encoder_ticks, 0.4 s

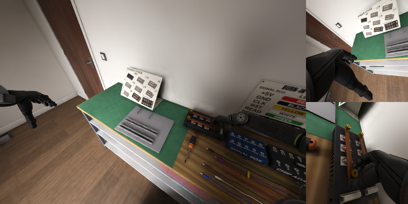R joints 56 77 -83 78 107 -29 -30, 499 -491 80, -2 -1 -100, 96 29 -2, 27, tips 13 20 105, 20 61 106, 5 58 105, -8 34 54, -18 33 49. L joints 156 84 -130 127 86 -80 42, 425 331 404, 0 0 -100, -100 0 0, 81, tips 13 10 103, 18 -89 104, 3 -90 105, -11 -90 102, -24 -88 86. Torso joints 837. Base. Camera 137 -12 664, 75 -10 -65, -13 -99 0
2688,2926,1100,2933,3268,1715,1702,27,13,20,105,20,61,106,5,58,105,-8,34,54,-18,33,49,3828,3009,567,3492,3023,1141,2525,81,13,10,103,18,-89,104,3,-90,105,-11,-90,102,-24,-88,86,837,0,0,2048

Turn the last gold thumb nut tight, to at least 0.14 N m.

2696,2763,1197,2585,3519,1283,968,25,13,20,105,20,57,105,5,58,105,-8,34,55,-17,33,49,3828,3009,566,3492,3022,1141,2525,81,13,10,103,18,-89,104,3,-90,105,-11,-90,102,-24,-88,86,837,0,0,2048
